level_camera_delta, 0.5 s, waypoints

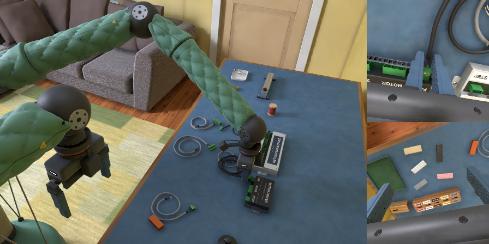R -200 506 417, 0 100 0, 48 0 87, 110. L 222 781 709, 4 100 -1, 38 -1 92, 13. Camera 809, 1 61 79, 100 -1 0

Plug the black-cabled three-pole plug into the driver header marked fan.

R500500500500500500500 L505499498
